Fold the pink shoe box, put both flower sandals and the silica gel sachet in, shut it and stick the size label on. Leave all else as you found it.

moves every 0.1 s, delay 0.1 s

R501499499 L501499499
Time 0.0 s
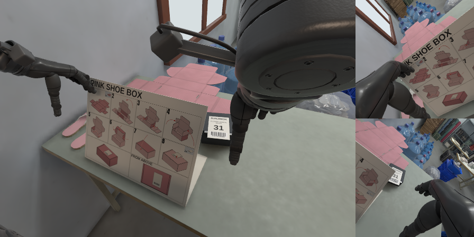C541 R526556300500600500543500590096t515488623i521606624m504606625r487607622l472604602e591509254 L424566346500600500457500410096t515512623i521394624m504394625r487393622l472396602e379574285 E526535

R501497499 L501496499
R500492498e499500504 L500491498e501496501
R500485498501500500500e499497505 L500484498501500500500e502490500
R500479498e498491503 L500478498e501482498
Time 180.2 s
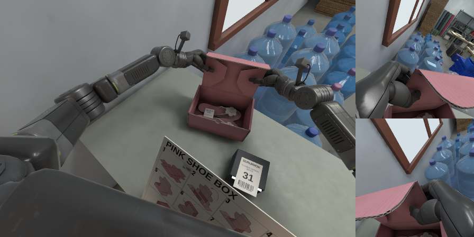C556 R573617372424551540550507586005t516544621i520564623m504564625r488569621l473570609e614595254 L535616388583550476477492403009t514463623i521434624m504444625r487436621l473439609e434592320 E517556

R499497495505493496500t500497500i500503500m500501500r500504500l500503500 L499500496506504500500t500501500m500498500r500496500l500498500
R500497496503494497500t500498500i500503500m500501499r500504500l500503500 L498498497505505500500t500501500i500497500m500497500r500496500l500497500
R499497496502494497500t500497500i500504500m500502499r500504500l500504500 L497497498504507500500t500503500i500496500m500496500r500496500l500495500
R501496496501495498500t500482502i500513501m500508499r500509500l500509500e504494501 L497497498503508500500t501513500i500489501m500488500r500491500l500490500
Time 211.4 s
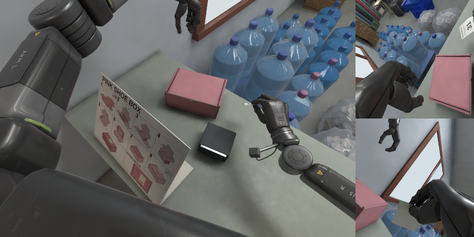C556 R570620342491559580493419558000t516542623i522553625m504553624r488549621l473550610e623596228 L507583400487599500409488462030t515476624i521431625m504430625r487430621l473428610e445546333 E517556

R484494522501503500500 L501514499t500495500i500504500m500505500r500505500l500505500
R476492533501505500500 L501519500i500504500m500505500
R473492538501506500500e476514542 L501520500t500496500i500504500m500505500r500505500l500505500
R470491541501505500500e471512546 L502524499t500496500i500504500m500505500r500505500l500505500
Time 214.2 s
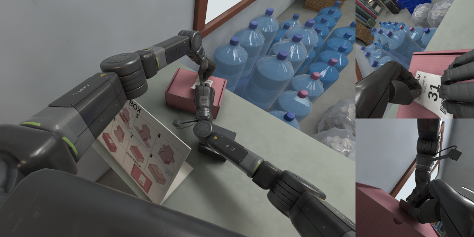C556 R523636376503553585502415553000t516541624i521552626m505550623r488549621l473550610e573615266 L529639396487599500408488462000t514459624i521450625m504451625r487449622l473447610e468573327 E517556

Rt501513495m500498498
Lt501496499
hold
hold
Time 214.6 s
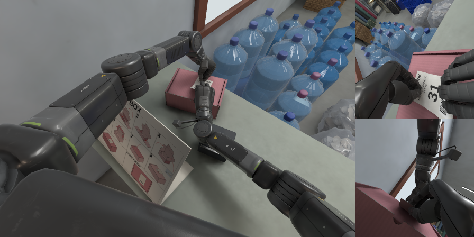C556 R523636377503553585502415553000t516541624i521552626m504550623r488549621l473550610e573615267 L529639396487599500408488461000t514460624i521451625m504451625r487449622l473447610e468573327 E517556

hold
Rt500506498i499494498m500499500 Lt501496498i500499500
Rt500500501i500499500m500500501
Rt500499500i500501500m500501500r500501500l500501500 Lt500497498
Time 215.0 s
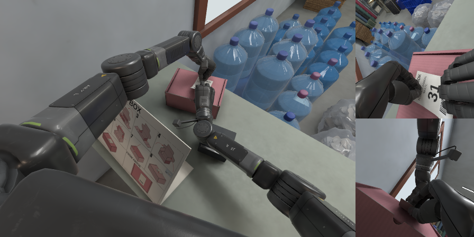C556 R523636377503553585502415553000t516541624i521553626m504550623r488549621l473550610e573615267 L529639396487599500408488461000t514460624i521451625m504451625r487449622l473447610e468573327 E517556

Rt500499500i500502500m500502500r500502500l500502500
Rt500498499i500503499m500503499r500503500l500503500
Rt500497500i500503500m500503500r500504500l500504500
Rt500490500i500510500m500510501r500508500l500512500
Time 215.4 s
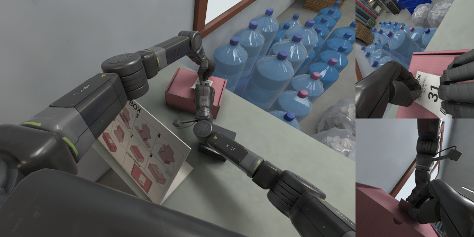C556 R523636377503553585502415553000t516538624i521555625m504552623r488551620l473552609e573614267 L530639396487599500408488461000t514460623i521451625m504451625r487449622l473447610e468573327 E517556

Rt499485500i500511500m500512502r500511501l500516500 Li501499500
Rt498485499m500511502
Rt498489499r499509501
Rt498493499 Li500499501m500499500
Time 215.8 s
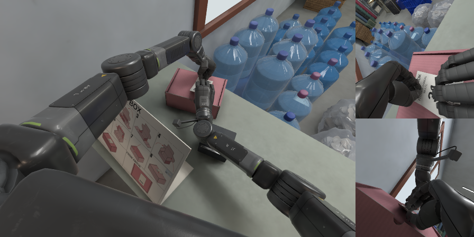C556 R523637377503553585502415553023t516526624i521565625m504564624r488561621l473567610e573614266 L530639396487599500408488461000t514460623i522451624m504451625r487449622l473447610e468573327 E517556

Rt498495500
Rm500501500
R500500498t498497501
R500500496
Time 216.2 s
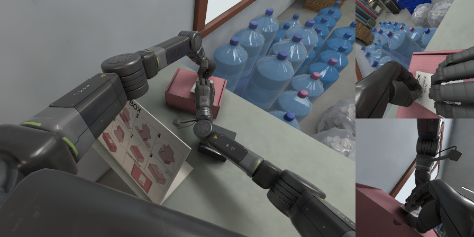C556 R523636377503553585502415553028t515523623i521567625m504566625r487567622l473569610e573614267 L530639396487599500408488462000t514460623i521452625m504450625r487449622l473447610e468573327 E517556

R500501491t499498501
R500501485t499498501
R501501480t500498502e511504489
R510499477t500498502
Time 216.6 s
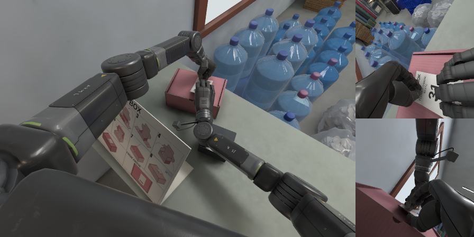C556 R523636374503553585502415553026t514525624i521567625m504567625r487567622l473569610e575615265 L530639396487599500408488462000t514460623i521452625m504450625r487449622l473447610e468573327 E517556

R523495477
R537488480t500497501 L498503497i500498500
R543482481t501499500e542492480 L497503493
R546477482t501502499e545487479 L495504488
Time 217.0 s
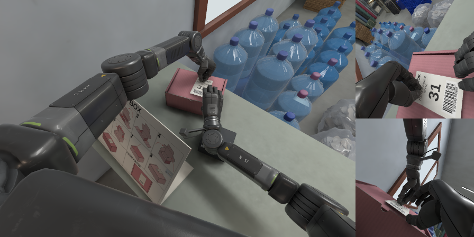C556 R531634365503553585502415553028t514524625i521567625m504567625r487567622l473569610e586616257 L529639396487599500408488462000t514460623i521451625m504450625r487449622l473447610e468573327 E517556

R545474483t501503499e542484479 L493503485
R540476484e537483480 L492503483
R531480487 L492503482m500503500r500502500l500501500
R522486491 L492504481m500501500r501500500
